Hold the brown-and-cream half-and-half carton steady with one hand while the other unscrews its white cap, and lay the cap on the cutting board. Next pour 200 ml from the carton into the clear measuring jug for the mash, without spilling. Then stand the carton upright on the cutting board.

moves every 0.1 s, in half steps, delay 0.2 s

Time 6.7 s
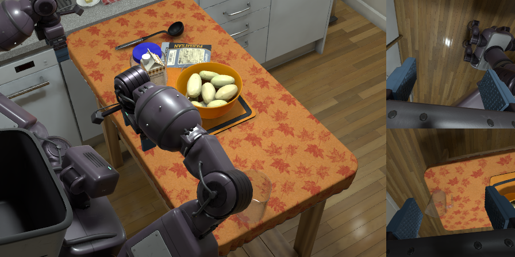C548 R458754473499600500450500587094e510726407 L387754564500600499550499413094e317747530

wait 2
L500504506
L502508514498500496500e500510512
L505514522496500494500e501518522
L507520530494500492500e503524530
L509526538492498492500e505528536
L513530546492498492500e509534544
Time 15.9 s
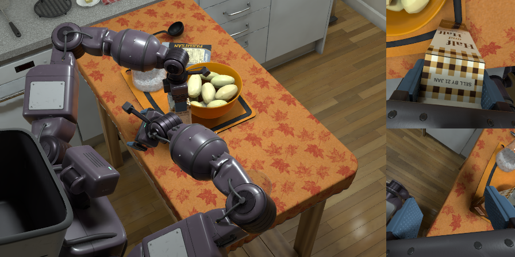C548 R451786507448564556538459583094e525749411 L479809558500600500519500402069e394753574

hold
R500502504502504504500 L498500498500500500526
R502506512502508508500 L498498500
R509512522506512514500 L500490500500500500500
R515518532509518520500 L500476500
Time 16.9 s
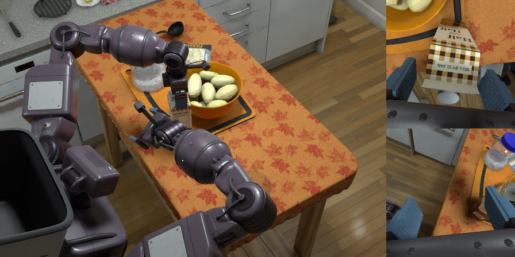C548 R455791516448547571561463570094e523747413 L479799558500600500519500402094e393751573

R537518537513524526500e441436532 L474462501500532502500
R541518535513526528500 L470474503500536502500
R545520535513526528500 L472478503500538500500
R547520533513526528500 L472478503500536500500
R545522531513524526500 L474476501500532500500
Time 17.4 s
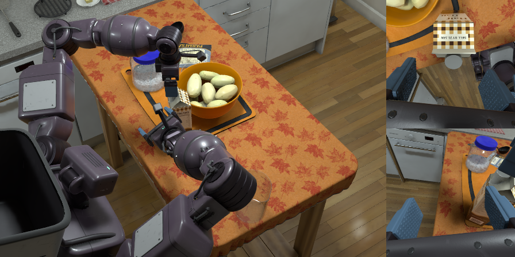C548 R464796525455528585582474551094e512735420 L473788558499600500494500400094e387749573

R547522527513524526500e513534526 L480480501500524500500
R551524524513526526500e515538524 L486488500500516500500
R551524522513524526500e519542519
R549520518513522524500 L498496500500504500500
R536516511509516520500
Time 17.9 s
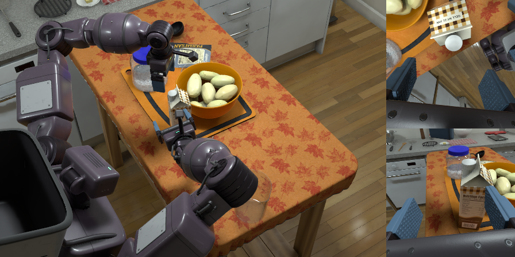C548 R476802532471509595595489530094e516745426 L468784559500600500471500404094e383751573

R526512509504512514500
R512506506502506506500
hold
hold
R498508510
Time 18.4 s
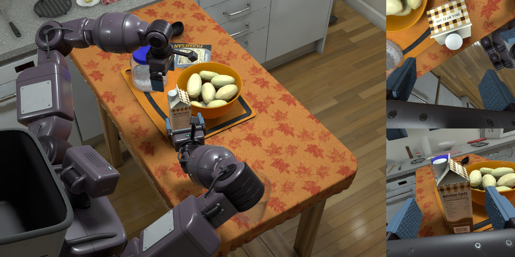C548 R483805535481500598598500519094e519751428 L468783559500600500470500404094e383751573

R499518524
R495534544e489530544
R494542558e484540557
R490540568e480544561
R488528570e478542559
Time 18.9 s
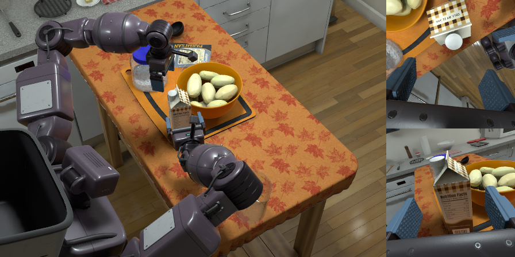C548 R483810541481500598598500519094e517756435 L468783559500600500470500404094e383750573

R488518570e474534555
R488512566e473528547
R490504552e477520537
R491502534e483514525
R497500518
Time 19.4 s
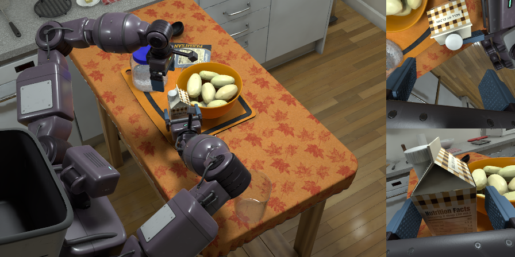C548 R480815559481500598598500519094e512765448 L468783559500600500470500404094e383751573

R500500508
hold
hold
hold
R500500500502500500460
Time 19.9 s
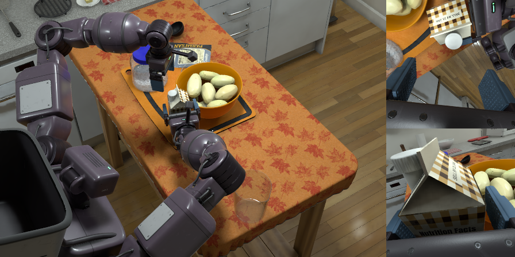C548 R479816562481500598598500519094e510766449 L468783559500600500470500404094e383750573

R500498500502500500460
R500500500500500500460
hold
hold
hold
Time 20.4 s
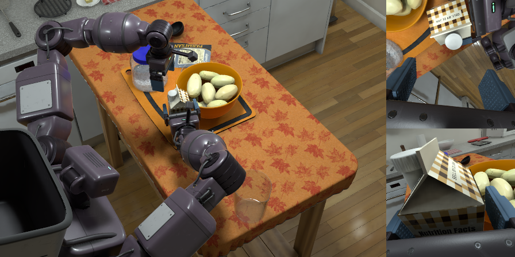C548 R479816562481500598598500519094e511766449 L468783559500600500470500404094e383750573

hold
R500500500500500500460
R500500500500500500490
R502500500500502500490
R502500500500502500490
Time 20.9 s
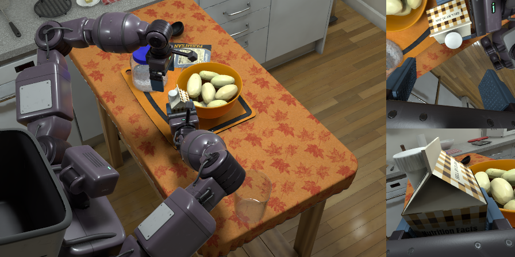C548 R479815562481500598598500519069e510766449 L468783559500600500470500404094e383750573

R500500500500500500500
hold
hold
hold
hold
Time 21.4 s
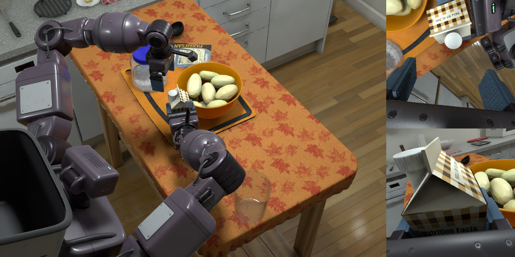C548 R479815562482500598598499518069e510766450 L468783559500600500470500404094e383750573

hold
L502508498500496500460
L506518498500492500460
L510532496500488500460
L514540494500486500500
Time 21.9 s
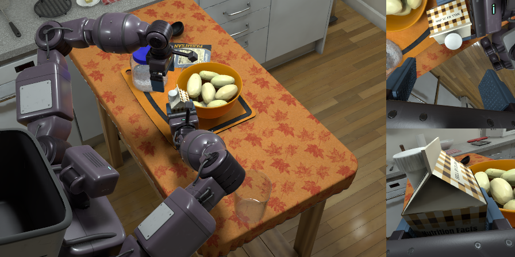C548 R479815562481500598598499519069e510766450 L468785559500600500473500404094e383751573

L512536494500486500460
L510526496500490500471
L504518498500494500500
L502516498
L500520500
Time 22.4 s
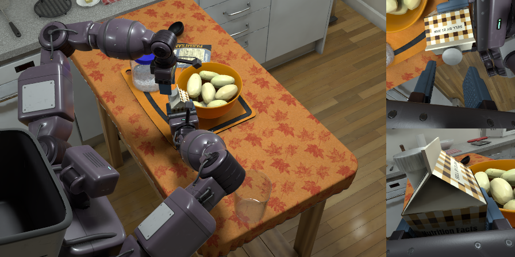C548 R479815562481500598598499519069e510766450 L471793557500600500482500402042e385752574

L500524500
L498522502
L500518500
hold
hold
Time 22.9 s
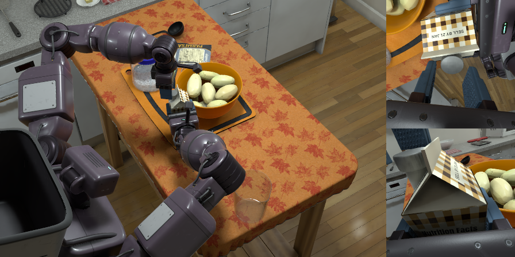C548 R479815562481500598598499519069e510766450 L470798557500600500483500402042e385753575

hold
L500500500500500500477
hold
hold
hold
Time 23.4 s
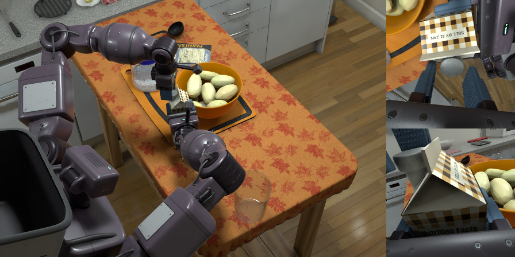C548 R479815562481500598598499519069e510766450 L471798557500600500483500402042e385753575

hold
R502500500
hold
L500500498500492500500
L500500498500484500500
